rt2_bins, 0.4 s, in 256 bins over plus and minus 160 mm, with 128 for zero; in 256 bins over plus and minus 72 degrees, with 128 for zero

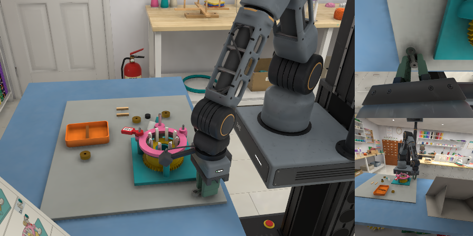R 350 224 27, 0 0 -100, 19 -98 0, 19. Base. Camera 529 799 573, -15 -84 -52, -99 16 3

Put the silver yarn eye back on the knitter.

0 145 118 168 128 128 161 255 128 128 128
